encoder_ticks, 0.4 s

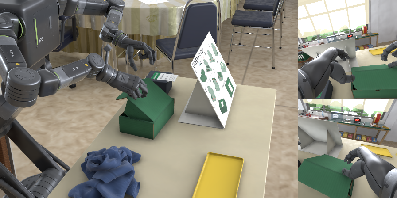R joints 72 49 -89 121 23 -53 108, 483 -74 165, 19 52 -83, 98 -13 14, 22, tips 14 28 124, 24 65 125, 6 65 125, -10 40 66, -22 39 60. L joints 68 56 -88 134 0 -62 113, 456 104 208, 44 -46 -77, -89 -14 -43, 59, tips 15 -10 124, 24 -84 126, 6 -84 125, -10 -40 66, -21 -39 60. Torso joints 314. Base. Camera 877 -1444 869, -22 86 -46, 97 25 0
2867,2606,1037,3423,2314,1442,3277,22,14,28,124,24,65,125,6,65,125,-10,40,66,-22,39,60,2821,2683,1043,3575,2050,1341,3330,59,15,-10,124,24,-84,126,6,-84,125,-10,-40,66,-21,-39,60,314,0,0,2048

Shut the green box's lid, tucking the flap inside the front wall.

2867,2606,1037,3424,2314,1442,3277,23,14,27,125,24,65,125,6,65,125,-10,40,65,-21,39,60,2853,2540,1000,3522,2062,1353,3219,59,15,-10,124,24,-84,126,6,-84,125,-10,-40,66,-21,-39,59,313,0,0,2048
